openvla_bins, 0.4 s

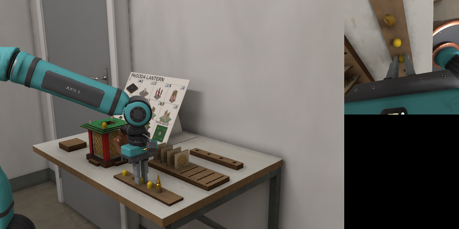R -99 206 1146, 3 97 25, -74 19 -65, 16. Camera 502, -2 -97 -25

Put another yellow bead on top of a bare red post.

128 116 125 128 128 128 0
